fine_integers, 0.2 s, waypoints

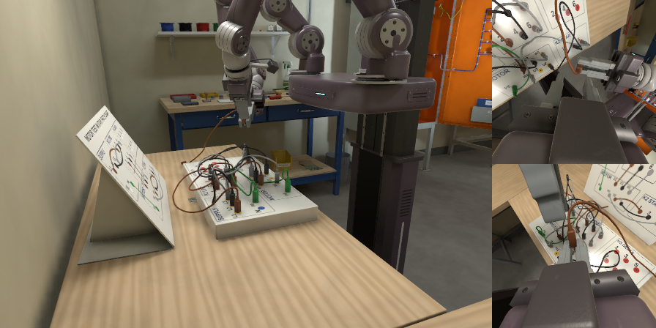R 328 -71 1022, 41 70 -58, 86 -51 -1, 12. L 342 -18 1070, -28 -50 -82, -41 -71 57, 40. Base. Camera 635 877 1210, -29 -90 -31, -95 32 -3
32789,-7090,102236,-21260,-12065,-10933,1172,34234,-1825,107018,24563,-6522,-1988,3972,0,0,0

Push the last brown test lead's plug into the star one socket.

33033,-6351,101966,-21137,-12199,-10880,0,34145,-1975,106949,24572,-6520,-1974,3972,5,-7,0
